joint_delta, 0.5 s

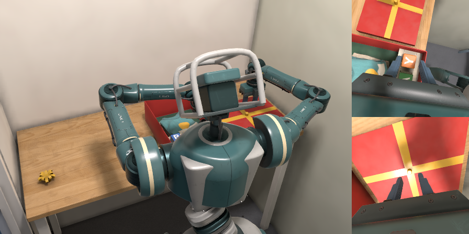R joints 95 65 -92 92 -88 92 21, 478 -386 85, 1 0 -100, 9 -100 0, 41. L joints 103 10 -92 109 -87 57 18, 343 -140 142, 6 -50 -86, -99 -12 0, 47. Torso joints 292. Base. Camera -678 357 1033, 75 -25 -61, -30 -95 2

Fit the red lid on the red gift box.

R493501498501497492500498 L529628546536602600400508
